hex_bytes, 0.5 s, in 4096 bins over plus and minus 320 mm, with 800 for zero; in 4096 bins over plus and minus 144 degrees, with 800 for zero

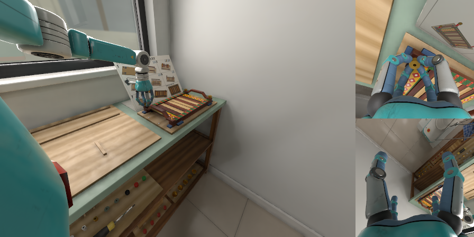R 291 -63 144, 0 100 0, -74 0 67, 126, tips 0 -73 123, 72 0 123, 0 72 123, -72 0 123. L -170 268 581, -1 100 -1, -53 0 85, 17, tips 0 16 122, 16 0 122, 0 -15 123, -14 0 123. Base. Head 42 32. Camera 331, 0 53 85, 100 0 0

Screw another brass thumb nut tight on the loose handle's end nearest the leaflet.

80080080080080080000080080080080080080080080080080080080080B7F88078017FBB5DFC980080080080980080B7FA8008008008007FA800800800800800
